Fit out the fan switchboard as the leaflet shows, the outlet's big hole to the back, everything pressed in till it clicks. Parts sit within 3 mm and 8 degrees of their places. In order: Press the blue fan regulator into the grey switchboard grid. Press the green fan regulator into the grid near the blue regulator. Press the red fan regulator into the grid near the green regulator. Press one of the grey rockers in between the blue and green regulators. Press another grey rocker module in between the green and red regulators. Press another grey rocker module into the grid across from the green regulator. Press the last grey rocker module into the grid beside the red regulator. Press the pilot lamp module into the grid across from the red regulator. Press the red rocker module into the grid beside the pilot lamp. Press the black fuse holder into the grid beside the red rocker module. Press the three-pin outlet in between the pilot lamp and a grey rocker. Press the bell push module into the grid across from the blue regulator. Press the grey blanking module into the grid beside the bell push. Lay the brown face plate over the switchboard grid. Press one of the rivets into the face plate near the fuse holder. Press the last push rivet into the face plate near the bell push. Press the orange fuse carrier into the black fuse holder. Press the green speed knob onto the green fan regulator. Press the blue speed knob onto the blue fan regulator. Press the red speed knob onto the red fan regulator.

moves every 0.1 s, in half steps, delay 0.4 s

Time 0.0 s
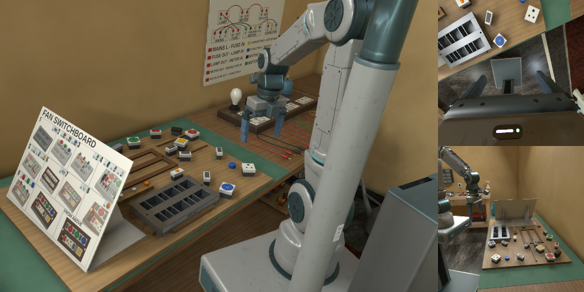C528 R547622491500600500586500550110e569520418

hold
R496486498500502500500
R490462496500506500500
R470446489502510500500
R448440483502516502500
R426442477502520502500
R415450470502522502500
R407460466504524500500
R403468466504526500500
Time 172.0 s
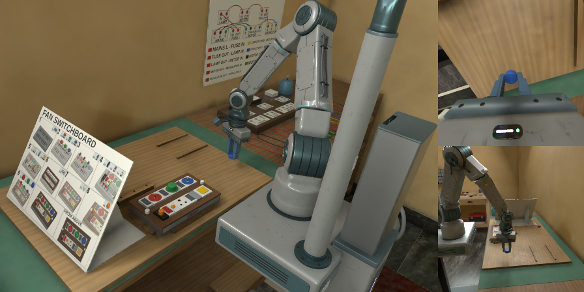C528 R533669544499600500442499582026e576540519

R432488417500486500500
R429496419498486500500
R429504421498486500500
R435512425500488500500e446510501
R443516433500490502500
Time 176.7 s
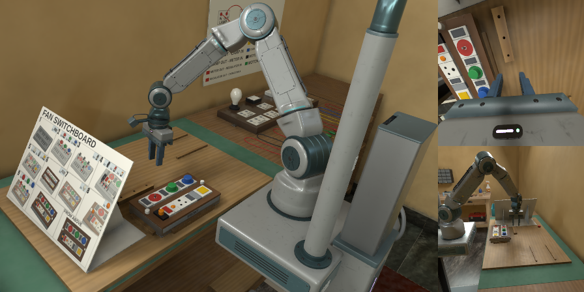C528 R464660506495600496435500576035e535547513

R386508526498520508500
R388508526498518508500
R388512524498518508500
R394516524500516508500
R406518522500512506500
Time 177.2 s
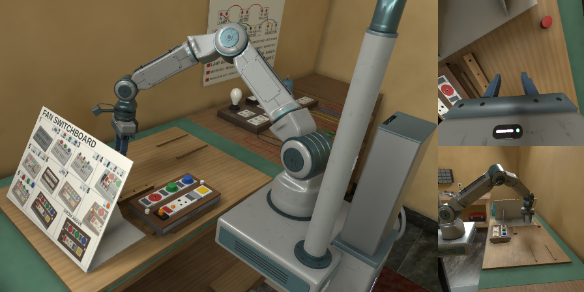C528 R436661512489599493450501586044e519563516

R424522517500508504500
R446528513500506504500
R468524507
hold
hold
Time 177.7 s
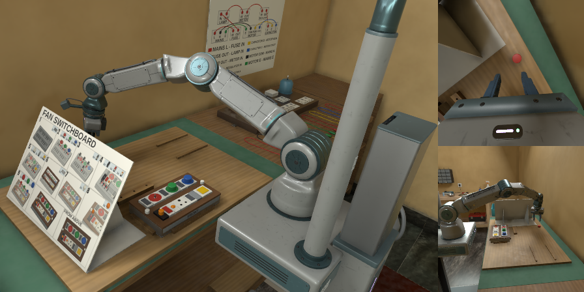C528 R405664519482598492465501594044e500586510

hold
hold
R500518500
R500534498
R500542496
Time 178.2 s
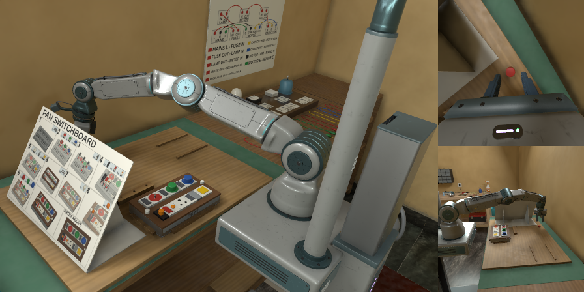C528 R397668521480598492467501595044e493598505

R498536496
R500534498
R500532500
R500526500
R500518498
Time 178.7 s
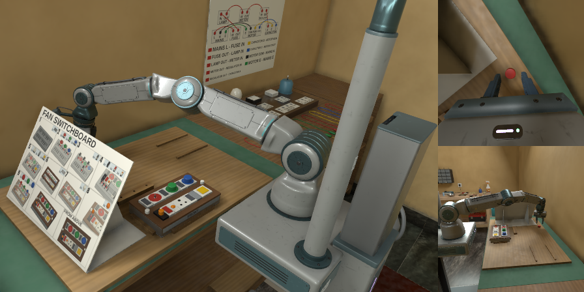C528 R397673520480598493467501595044e493600505

R500510498
R500506500
hold
hold
R502500500502500500460
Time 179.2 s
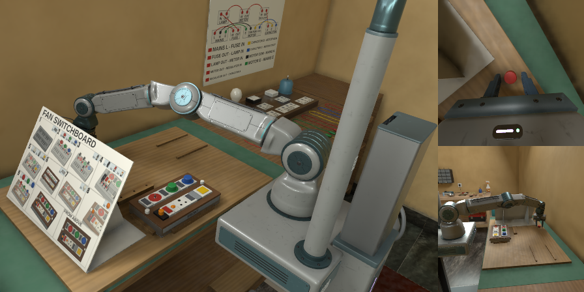C528 R397681520480598493468501595044e492605505

R502500500502500500460
R500498500500500500467
hold
R500496500
R500476500
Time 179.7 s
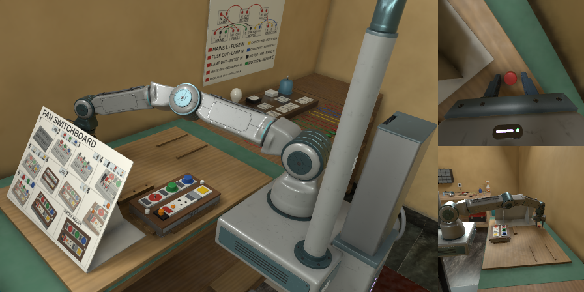C528 R397683520480598493467500595033e492605505

R504450498
R520430488500496500500e524432520
R538424477500490500500
R563434463500486500500
R581452449498484500500
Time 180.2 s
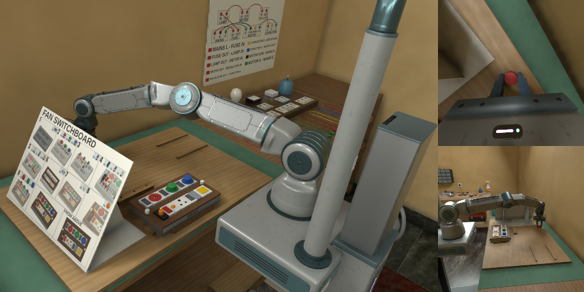C528 R397681520480598493467500595027e492604505

R591466444498482498500
R593474444498482498500
R595482442498480498500
R595488440498478500500e560434507
R595492440500478500500e558442505
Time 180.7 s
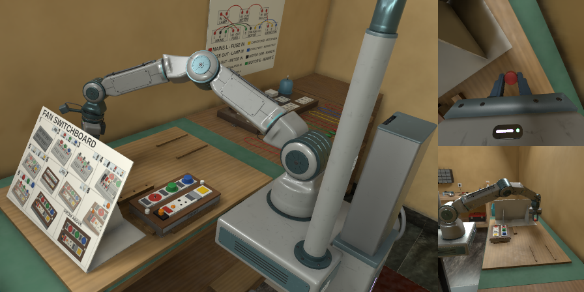C528 R409664512480598492459499591027e504578511

R595494442500478498500e554448499
R595498442498478498500
R593500440498480500500
R593504442498482500500
R591510444500482498500
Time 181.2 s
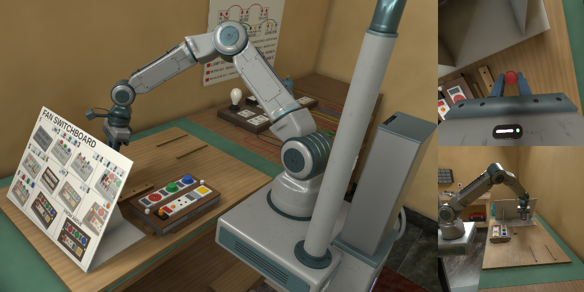C528 R435659497482598489443499582027e521558513

R583516450500484498500
R571518455498488500500
R551522467498494500500
R532526481500496500500
R516518490
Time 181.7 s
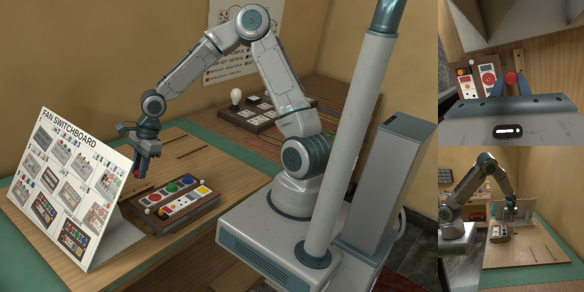C528 R460660482485598486429499570027e533545509

hold
hold
hold
hold
hold
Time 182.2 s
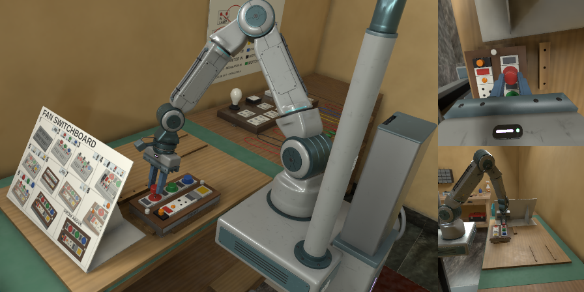C528 R473666474486598484424500566027e534542505

R500506500
R500512500
R500514500
R500514500
R502514500
R500514500
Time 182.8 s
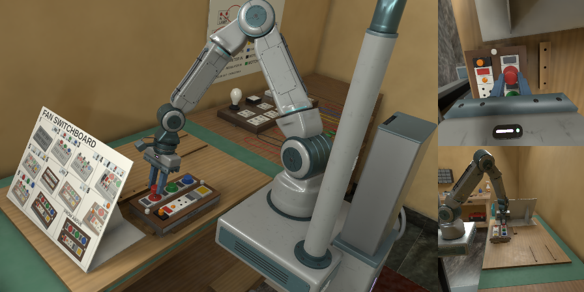C528 R473667474486598484424499566027e534542505

R500518500
R500524500
R500528500
R498526498500500498500
hold
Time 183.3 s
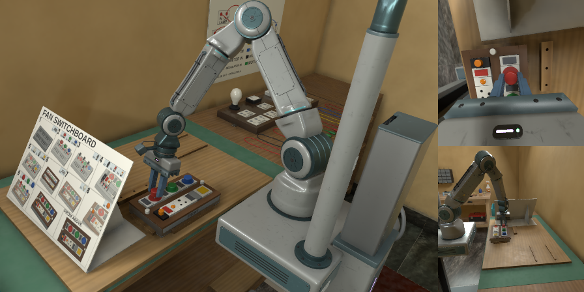C528 R473669474485598484424499565027e532543505

R500516500
hold
hold
R500506500
R500498500
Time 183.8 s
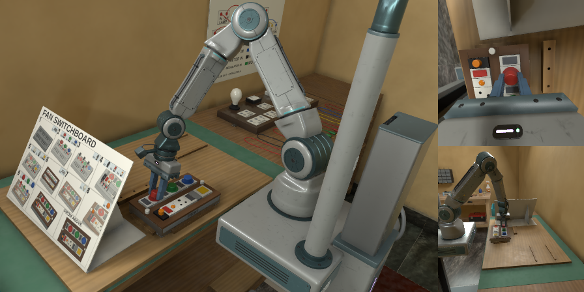C528 R473671474485598484424499566027e530545505

hold
hold
R500498500506500496500
R500500502512500490500
R500500502516500486500
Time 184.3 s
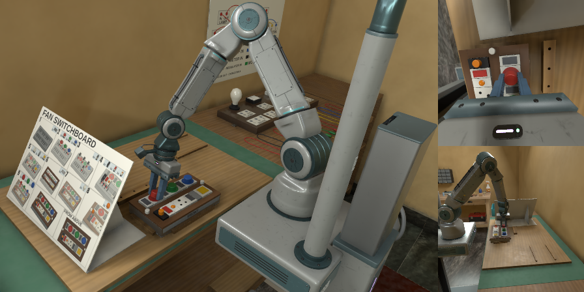C528 R473672474486598484425500566027e530545505

R500500502516500484500
R500500502516500484500
R500502500514500486500
R500502500
R500500500504500498500
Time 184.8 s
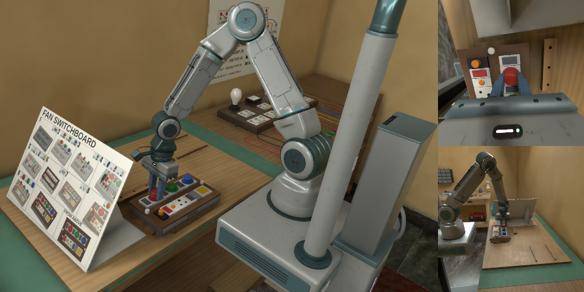C528 R473672474491599490425500566027e527544500

hold
hold
R500500500498500500510
R500500500498500500508
hold
